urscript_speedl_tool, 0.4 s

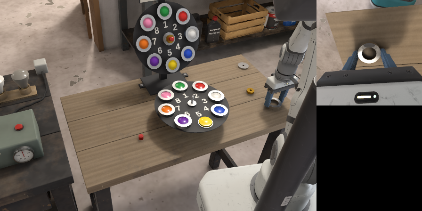R 477 828 923, 0 100 0, -92 0 -40, 58. Camera 847, 2 68 73, 100 -2 0

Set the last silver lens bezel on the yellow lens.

speedl(in_tool([0.015, 0.122, -0.092, 0.00, 0.00, 0.00]), a=5)
rq_move(134)
